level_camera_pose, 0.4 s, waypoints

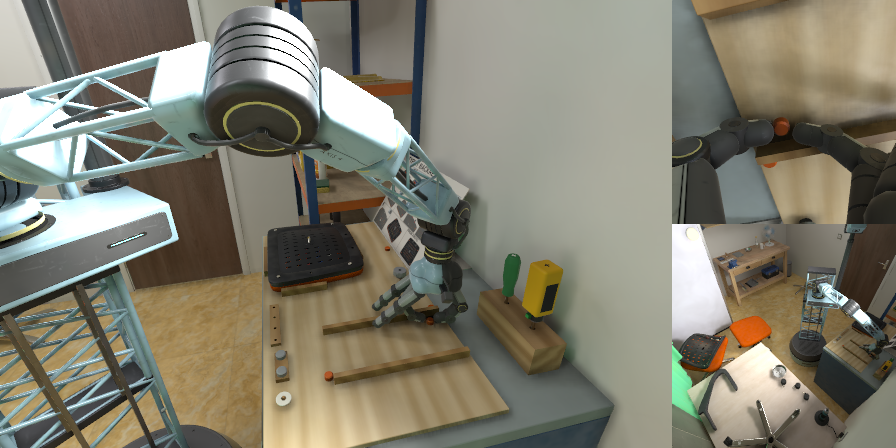R 195 568 635, -4 100 0, -100 -4 6, 18, tips 0 -23 158, 30 125 157, 0 19 160, -30 124 157. Base. Camera 588, -2 43 90, 100 5 0
R549642409496600500400496506018t500500500i500500500m500500500r500500500 B500500500

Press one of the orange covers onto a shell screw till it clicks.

R549642409496600500400496506000t500506499m500492500
